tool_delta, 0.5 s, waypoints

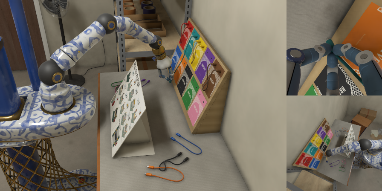R 154 888 1455, 37 93 4, 92 -37 11, 4, tips 0 -14 146, 7 2 147, -9 2 147. Base. Camera 963, 0 57 82, 100 1 0

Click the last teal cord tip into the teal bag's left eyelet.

R500507515500500499514t500499500i509508499m495508498 B500500500
